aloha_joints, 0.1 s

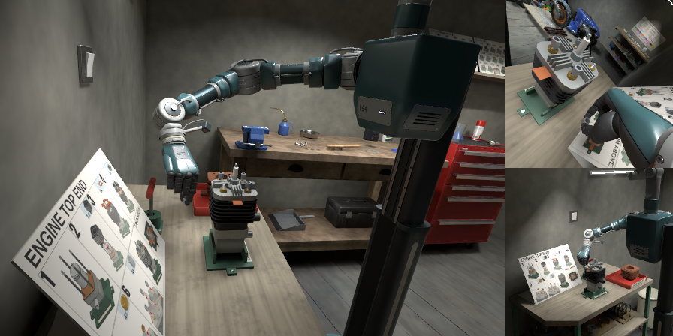R joints 80 29 -105 69 -52 61 92, 549 -44 946, 0 -1 -100, -37 93 -1, 1, tips 15 36 124, 16 58 125, 7 46 63, -10 42 56, -22 42 51. Torso joints 818. Base. Camera 574 645 1265, -26 -92 -30, -97 23 12
[1.402, 0.511, -1.834, 1.213, -0.901, 1.065, 1.614, 0.01, 0.015, 0.036, 0.124, 0.016, 0.058, 0.125, 0.007, 0.046, 0.063, -0.010, 0.042, 0.056, -0.022, 0.042, 0.051, 0.818, 0.000, 0.000, 0.000]

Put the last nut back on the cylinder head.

[1.491, 0.443, -1.828, 1.186, -0.861, 1.264, 1.494, 0.00, 0.016, 0.050, 0.119, 0.018, 0.045, 0.120, 0.007, 0.046, 0.062, -0.010, 0.044, 0.055, -0.021, 0.041, 0.051, 0.818, 0.000, 0.000, 0.000]
